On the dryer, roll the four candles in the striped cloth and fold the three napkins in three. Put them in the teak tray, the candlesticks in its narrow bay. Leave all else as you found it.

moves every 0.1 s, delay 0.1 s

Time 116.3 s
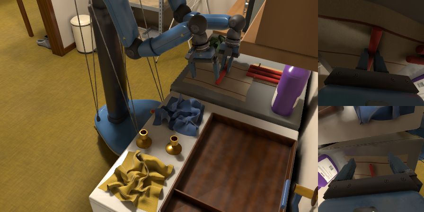C542 R549669483523597488415526545094e472652516 L581688523488597477589500454020e530644590

hold
hold
hold
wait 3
L500493500
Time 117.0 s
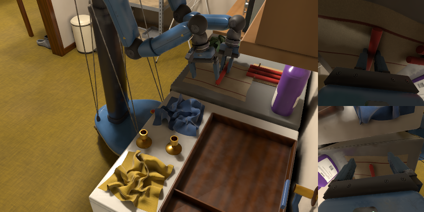C542 R550669483523597488415526545094e472652516 L581689523488597477589500454024e530644590

L500485500
L502480500500496500500
L505480500500492500500
L512481499500487500500
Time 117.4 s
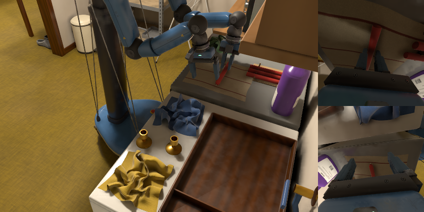C542 R550669483523597488415526545094e472652516 L581683523489597477590500456024e531643590

L519484499500484500500
L522490499500483500500
L522496499500482500500
L520499500500482500500
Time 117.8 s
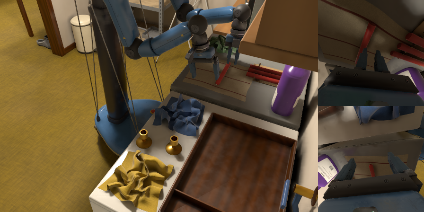C542 R550669483523597488415526545094e472652516 L589677523494597475597500477024e534641588

L518499501500482500500
L518499501500482500500
L518500502500482500500
L519500502500482499500
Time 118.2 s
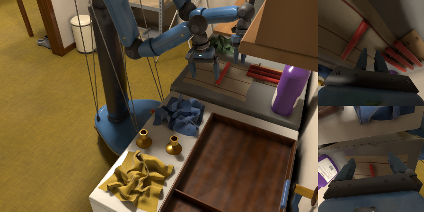C542 R550669483523597488415526545094e472652516 L597676523501597474600501504024e537639588

L518500502500483499500
L518499502500483500500
L518500503500482500500
L518500502500482500500
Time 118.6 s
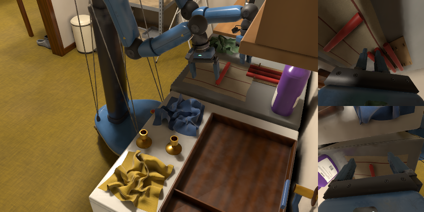C542 R550669483523597488415526545094e472652516 L605677524508597475595500531024e540637587

L518499502500482500500
L519499501500482499500
L518500500500483500500
L518500500500483500500
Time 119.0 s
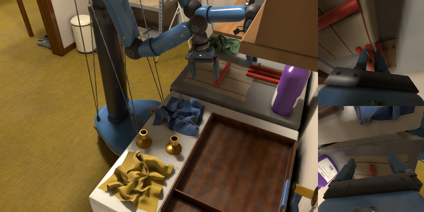C542 R550669483523597488415526545094e472652516 L613676524514597479583500556024e543635585

L519499500500482500500
L519499499500482500500
L519500497500483499500
L517504496500485499500
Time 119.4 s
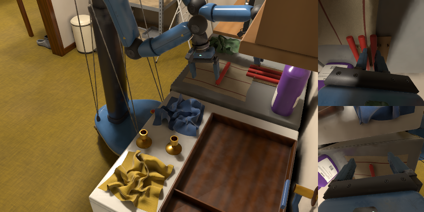C542 R550669483523597488415526545094e472652516 L622677524519597483565500576024e548630582

L515508495500487500500
L512509495500490500500
L508507496500494500500
L503504499
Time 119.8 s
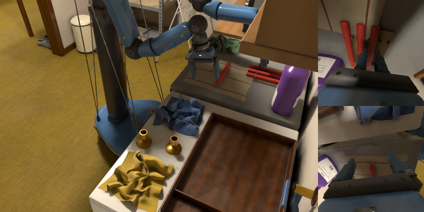C542 R550669483523597488415526545094e472652516 L629680522522597488549500587024e552623578

L501501500
hold
hold
L499502501500500500503
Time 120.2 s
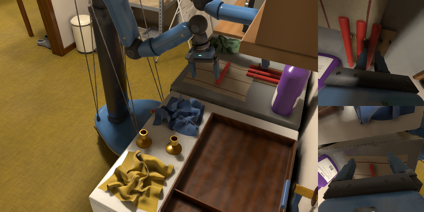C542 R550669483523597488415526545094e472652516 L630681522523597488547500588024e553621578

L499505500
L500507500
L500508500
L500509501
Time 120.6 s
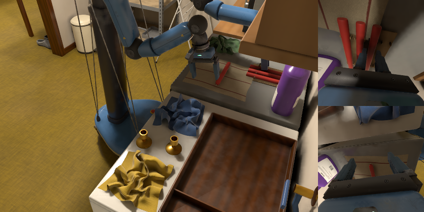C542 R550669483523597488415526545094e472652516 L629683522522597488547500588027e553621578

L500508501
L500506500
L500504500
hold
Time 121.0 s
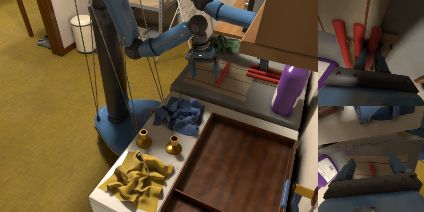C542 R550669483523597488415526545094e472652516 L630686522523597488547500588027e553621577

hold
hold
hold
L500500500500500500496
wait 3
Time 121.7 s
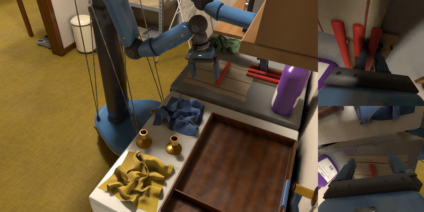C542 R550669483523597488415526545094e472652516 L630687522522597488547500588027e554621577

L500499500500500500496
hold
L500500500500500499496
hold
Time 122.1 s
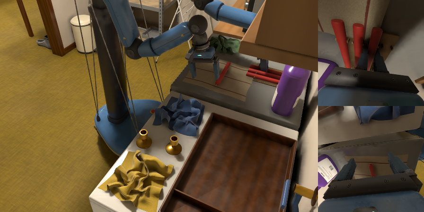C542 R550669483523597488415526545094e472652516 L630687522523597488547500588020e554621577

L499499500
hold
hold
hold
L500493500
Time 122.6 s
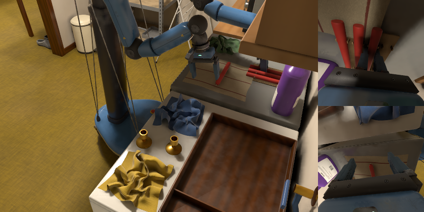C542 R550669483523597488415526545094e472652516 L630687522523597488547500588020e553621577

L500486500
L499481500500501500500
L497481500500502500500
L488484502500506500500
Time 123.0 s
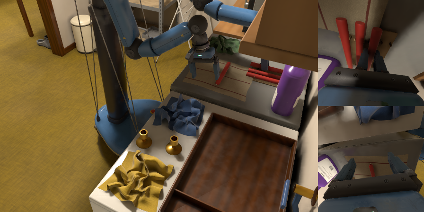C542 R550669483523597488415526545094e472652516 L630682522523597488547500588020e553622578

L478489505500510500500
L471492507500511500500
L467494507500512501500
L469497505500514501500
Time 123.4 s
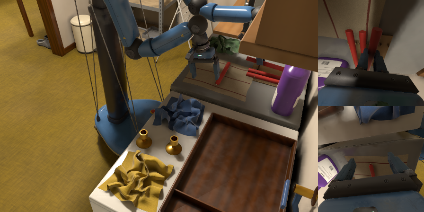C542 R550669483523597488414526545094e472652516 L621676523522596485558500582020e546630582

L474499503500516500500
L477500501500517500500
L478500501500518500500
L479500500500518500500
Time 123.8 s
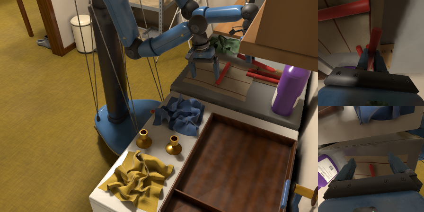C542 R549669483523597488415526545094e472652516 L610675525518596481573500568020e539638586

L479501500500518500500
L479500500500518501500
L480500500500518501500
L481500500500518500500
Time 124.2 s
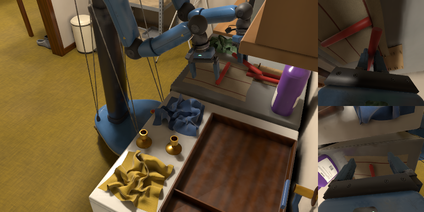C542 R550669483523597488415526545094e472652516 L600676525511597476590500543020e535641589

L481501500500518500500
L481500499500518500500
L481500499500518500500
L481500500500517500500
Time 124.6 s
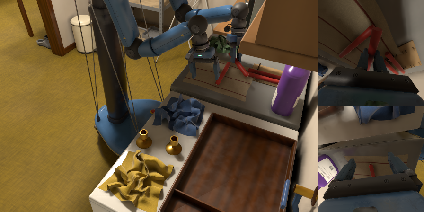C542 R550669483523597488415526545094e472652516 L592676525504597474599500516020e532643591

L482501501500517500500
L482501501500518500500
L483501502500518500500
L483501502500518500500
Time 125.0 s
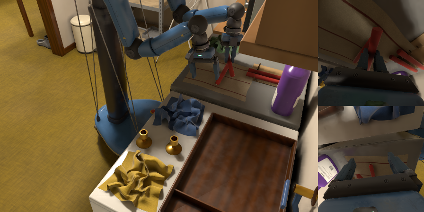C542 R550669483523597488415526545094e472652516 L583677525497597474599500489020e529645592

L483502502500518500500
L482507504500518501500
L484512505500517501500
L490516503500510500500
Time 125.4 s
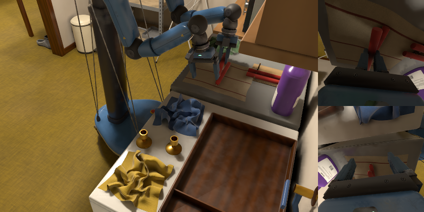C542 R550669483523597488415526545094e472652516 L576678526490597476593500462020e526646593

L497518501
L500516500500501500500
L500511500
L500505500
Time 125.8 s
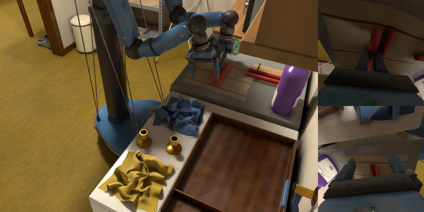C542 R550669483523597488415526545094e472652516 L573686527488597477588500453020e525647595

hold
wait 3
L500500500
hold
L500501501
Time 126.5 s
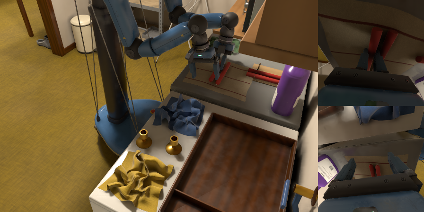C542 R550669483523597488415526545094e472652516 L573687527488597477588500453020e524648595

L500502501
L500503500
L499502500
L499502500
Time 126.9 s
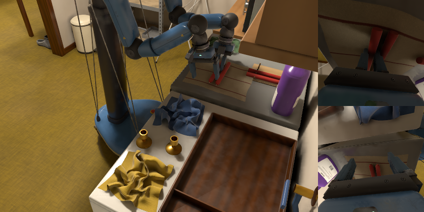C542 R550669483523597488415526545094e472652516 L574688527488597477588500453020e524648595

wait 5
L500501500500500500510
L500501500500500500504
hold
hold
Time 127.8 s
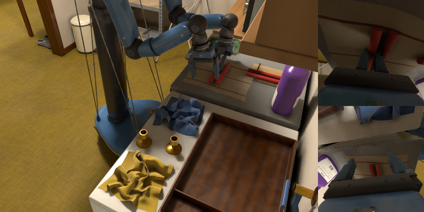C542 R549669483523597488415526545094e472652516 L573689527488597477588500453020e524648595

hold
hold
hold
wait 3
L500492500
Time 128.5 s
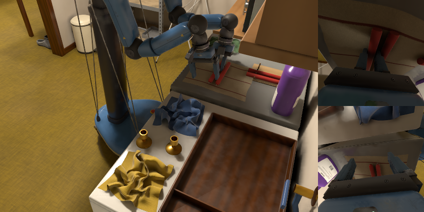C542 R549669483523597488415526545094e472652516 L573689527488597477588500453024e524648595

L500485500500499500500
L502481500500496500500
L504479499500492500500
L511480497500487500500
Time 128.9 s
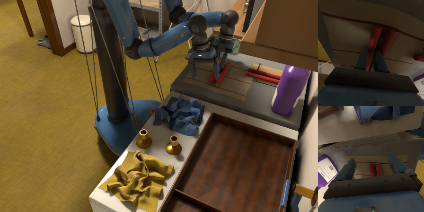C542 R550669483523597488415526545094e472652516 L574684527488597477590500456024e525647594

L518484496500484500500
L521491495500482500500
L521496495500482500500
L520499495500482500500
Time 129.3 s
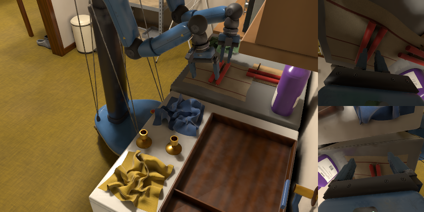C542 R549669483523597488415526545094e472652516 L579677526493597475596500474024e528645592

L519499495500482500500
L519499496500483500500
L520499496500483500500
L520500496500482500500
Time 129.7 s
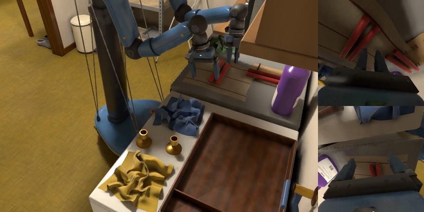C542 R550669483523597488415526545094e472652516 L589676523501597474600500504024e532643590

L521500496500482499500
L521500496500482499500
L520499495500482500500
L520499495500482500500
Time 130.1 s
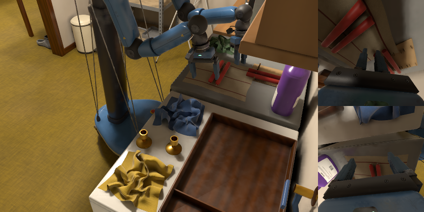C542 R550669483523597488415526545094e472652516 L597677522507597475596500528024e536640587

L521499495500483499500
L521500495500483500500
L522500495500482500500
L522499494500482499500
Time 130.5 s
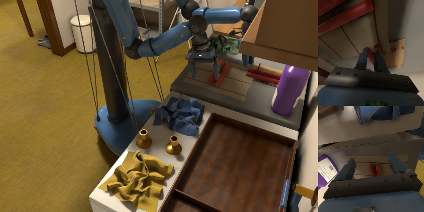C542 R550669483523597488415526545094e472652516 L608677519514597479583500555024e540635583

L521499494500482499500
L520499494500483500500
L520500494500483500500
L519504494499484500500
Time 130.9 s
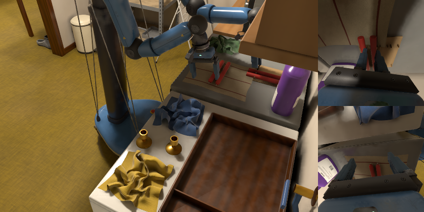C542 R550669483523597488415526545094e472652516 L617677517519597484565500576024e546629578

L517508494500487500500
L512509495500491499500
L508507497500494499500
L503504499
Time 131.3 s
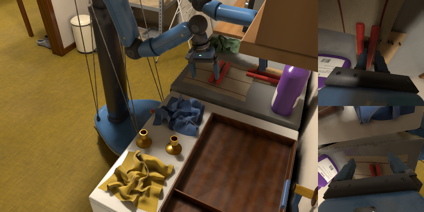C542 R550669483523597488415526545094e472652516 L625680514522597488549500587024e551620574

L501501500
hold
hold
hold
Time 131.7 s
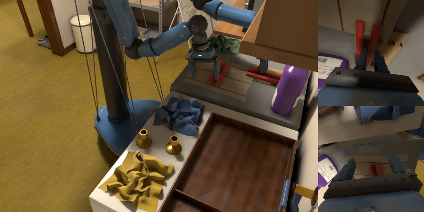C542 R550669483523597488415526545094e472652516 L625681514523597488547500588024e552619573

hold
L499501500500500500503
L499504500
L500507500
L500509500
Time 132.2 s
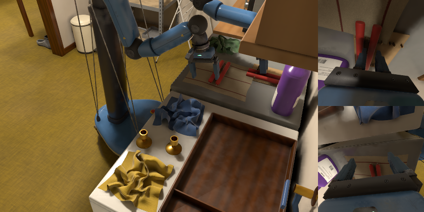C542 R550669483523597488415526545094e472652516 L625682514523597488547500588027e552619573

L500509500
L500508501
L500506500
L500504500
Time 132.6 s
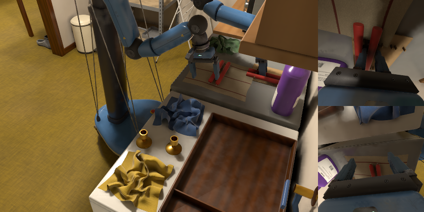C542 R550669483523597488415526545094e472652516 L625686514523597488547500588027e552618573

L500501500
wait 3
L500500500500500500496
hold
hold
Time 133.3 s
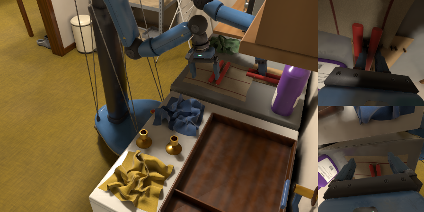C542 R550669483523597488415526545094e472652516 L626687514523597488547500588027e552618573

hold
L499500500500500500496
hold
L500500500500500500496
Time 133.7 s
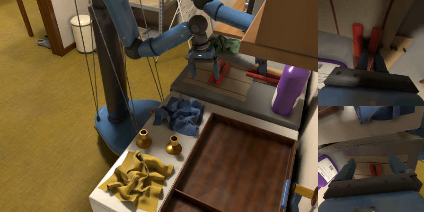C542 R550669483523597488415526545094e472652516 L625687514523597488547500588021e552618573

hold
hold
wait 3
L499493501
L499486500
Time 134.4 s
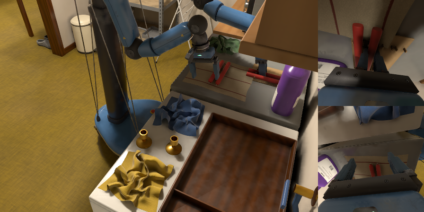C542 R550669483523597488415526545094e472652516 L626687514523597488547500588020e552618573

L500481500500501500500
L498480500500502500500
L489483503500506500500
L479488506500510500500
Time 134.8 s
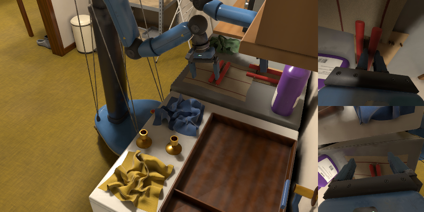C542 R550669483523597488415526545094e472652516 L625680514523597488548500588020e551620574

L471492510500512500500
L468494511500512500500
L470497510500514500500
L474500508500516500500
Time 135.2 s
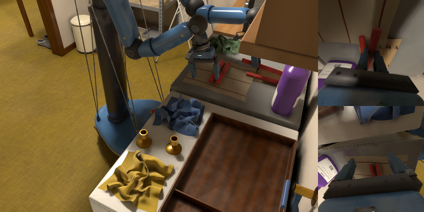C542 R550669483523597488414526545094e472652516 L614676518521597484562500579020e543632580

L476501507500518501500
L476500506500518501500
L477500507500518500500
L476500507500518500500
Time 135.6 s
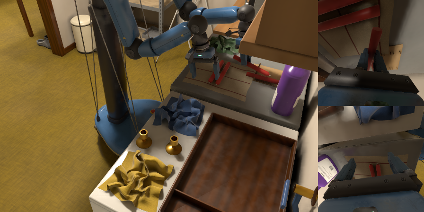C542 R550669483523597488414526545094e472652516 L603676521515597479580500560020e536639585

L476500506500518500500
L478500506500518500500
L478501506500518500500
L478501506500517500500
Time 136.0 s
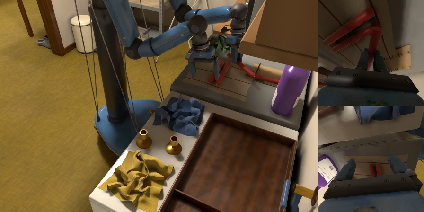C542 R549669483523597488415526545094e472652516 L593676524510596475593500536020e531643590

L478500506500517500500
L479500506500518500500
L479500506500518501500
L480501506501518501500
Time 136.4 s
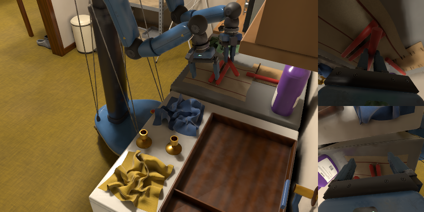C542 R550669483523597488415526545094e472652516 L583676526503596474600499509020e526646593

L480501505500518500500
L481501505500518500500
L481501506500518500500
L481502505500518500500
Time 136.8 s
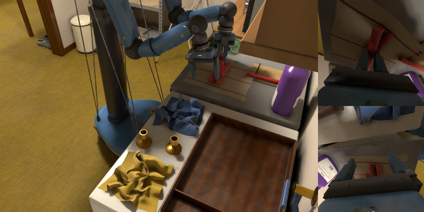C542 R550669483523597488415526545094e472652516 L574677529495597474598500482020e523648596

L482507505500517500500
L484513504500516500500
L490517503500510501500
L497518501500504500500
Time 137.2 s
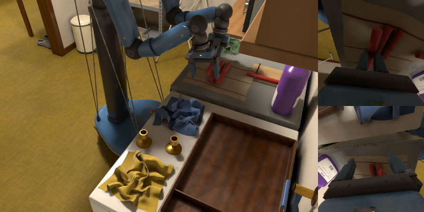C542 R550669483523597488415526545094e472652516 L566680531489597477590500456020e520650598

L500515501
L500511500
L500506500
hold
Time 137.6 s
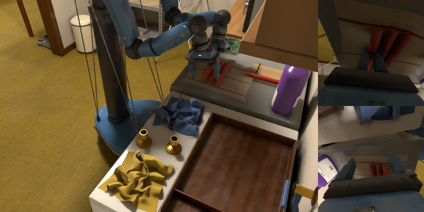C542 R550669483523597488415526545094e472652516 L566687531488597477588500453020e518651600

hold
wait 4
L500500500
L500502500
L500503500
